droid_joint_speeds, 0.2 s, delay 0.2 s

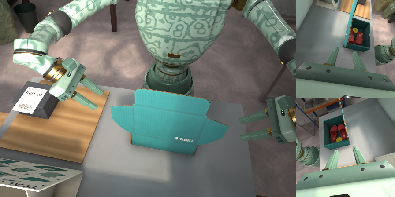R joints 82 41 -47 69 144 -113 -22, 602 -226 1016, 1 71 -71, 100 -6 -4, 44. L joints 87 29 -45 49 142 -124 -28, 638 207 1018, -5 -70 -71, -100 5 2, 44. Torso joints 258. Base. Camera 1025 -32 1557, -64 -6 -77, -14 99 4

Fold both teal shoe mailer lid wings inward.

[0.02, -0.04, -0.01, -0.09, 0.01, -0.03, -0.03, 0.60, 0.00, 0.00, 0.00, -0.02, 0.00, 0.00, -0.01, 0.60, 0.000, 0.000, 0.000, 0.00]
